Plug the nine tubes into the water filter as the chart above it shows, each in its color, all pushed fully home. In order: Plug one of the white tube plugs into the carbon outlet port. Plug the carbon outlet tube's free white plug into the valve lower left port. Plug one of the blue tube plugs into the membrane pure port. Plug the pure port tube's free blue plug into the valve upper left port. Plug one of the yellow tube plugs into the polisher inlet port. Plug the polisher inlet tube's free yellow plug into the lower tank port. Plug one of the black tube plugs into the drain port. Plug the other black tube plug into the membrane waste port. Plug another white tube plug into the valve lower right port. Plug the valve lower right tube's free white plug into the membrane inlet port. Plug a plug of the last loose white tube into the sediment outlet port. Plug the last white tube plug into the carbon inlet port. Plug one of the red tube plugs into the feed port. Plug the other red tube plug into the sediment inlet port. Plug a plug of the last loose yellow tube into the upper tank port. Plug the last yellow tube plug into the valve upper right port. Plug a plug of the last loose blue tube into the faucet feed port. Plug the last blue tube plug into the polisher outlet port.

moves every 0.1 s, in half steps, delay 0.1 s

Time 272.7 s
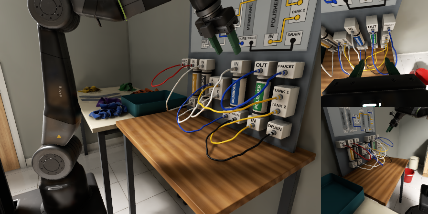C517 R554498401555577531550500413060e430470385

done
